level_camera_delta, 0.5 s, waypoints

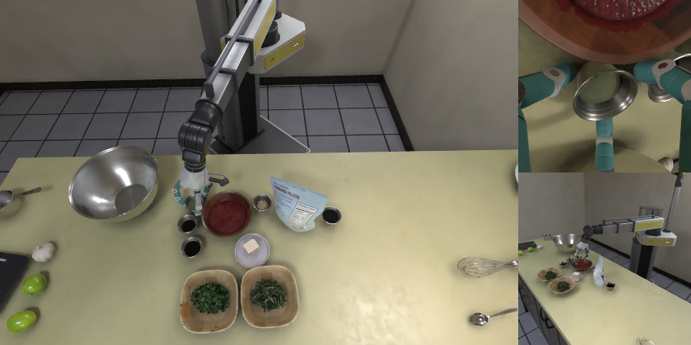R -225 757 390, -18 93 -31, -60 -35 -72, 59, tips 0 -37 147, 33 19 147, -33 19 147. Camera 787, -2 83 55, 100 2 0

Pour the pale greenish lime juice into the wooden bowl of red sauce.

R500502500501500499475t500506500i493496500m504499500
